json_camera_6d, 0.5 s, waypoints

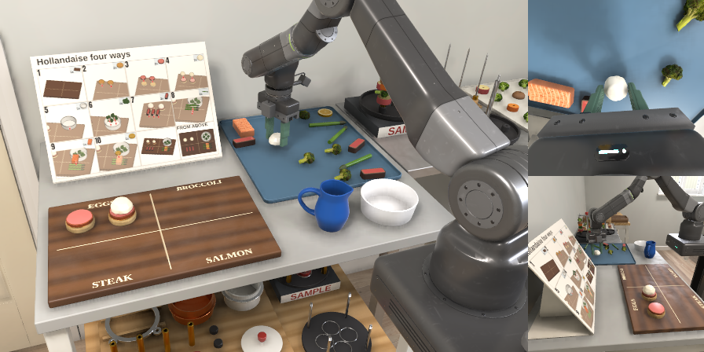R 34 -103 1351, -2 83 55, 67 42 -61, 44. Base. Camera 696, 3 -83 -55
{"arm": {"position": [0.034, -0.103, 1.351], "rotation": [0.739, -0.356, 0.572, 0.673, 0.421, -0.608], "gripper": 0.044}, "base": [0.000, 0.000, 0.000]}

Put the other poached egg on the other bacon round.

{"arm": {"position": [0.031, -0.123, 1.334], "rotation": [0.739, -0.356, 0.572, 0.673, 0.423, -0.607], "gripper": 0.044}, "base": [0.000, 0.000, 0.000]}
